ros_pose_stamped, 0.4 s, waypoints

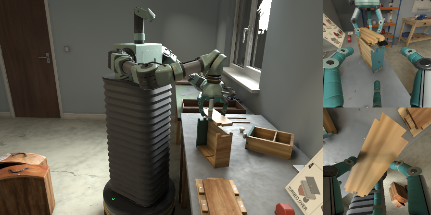R 589 -214 1026, 0 0 -100, -69 -73 0, 74, tips 0 -59 146, 32 21 147, -31 21 147. L 512 -24 1010, 20 -95 -26, -82 -31 48, 120, tips 0 68 147, 59 -34 147, -59 -34 146. Base. Camera 904 -1118 1365, -51 80 -31, 84 54 1
right_pose: {position: {x: 0.5887, y: -0.2142, z: 1.0261}, orientation: {x: -0.929, y: 0.369, z: 0.002, w: 0.001}}
right_gripper: {position: 0.0739}
right_thumb: {thumb_x: 0.0000, thumb_y: -0.0592, thumb_z: 0.1458}
right_index: {index_x: 0.0324, index_y: 0.0206, index_z: 0.1470}
right_middle: {middle_x: -0.0310, middle_y: 0.0206, middle_z: 0.1471}
left_pose: {position: {x: 0.5123, y: -0.0239, z: 1.0101}, orientation: {x: 0.724, y: -0.322, z: 0.360, w: 0.493}}
left_gripper: {position: 0.1204}
left_thumb: {thumb_x: 0.0000, thumb_y: 0.0681, thumb_z: 0.1467}
left_index: {index_x: 0.0590, index_y: -0.0339, index_z: 0.1466}
left_middle: {middle_x: -0.0594, middle_y: -0.0342, middle_z: 0.1465}
base: {forward: 0.0000, left: 0.0000, turn_left: 0.000}

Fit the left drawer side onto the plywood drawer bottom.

right_pose: {position: {x: 0.5893, y: -0.2154, z: 1.0186}, orientation: {x: -0.930, y: 0.367, z: 0.002, w: 0.000}}
right_gripper: {position: 0.0589}
right_thumb: {thumb_x: 0.0000, thumb_y: -0.0324, thumb_z: 0.1435}
right_index: {index_x: 0.0243, index_y: 0.0030, index_z: 0.1429}
right_middle: {middle_x: -0.0227, middle_y: 0.0020, middle_z: 0.1423}
left_pose: {position: {x: 0.5120, y: -0.0240, z: 1.0104}, orientation: {x: 0.724, y: -0.323, z: 0.360, w: 0.492}}
left_gripper: {position: 0.1200}
left_thumb: {thumb_x: 0.0000, thumb_y: 0.0681, thumb_z: 0.1466}
left_index: {index_x: 0.0587, index_y: -0.0337, index_z: 0.1467}
left_middle: {middle_x: -0.0598, middle_y: -0.0345, middle_z: 0.1465}
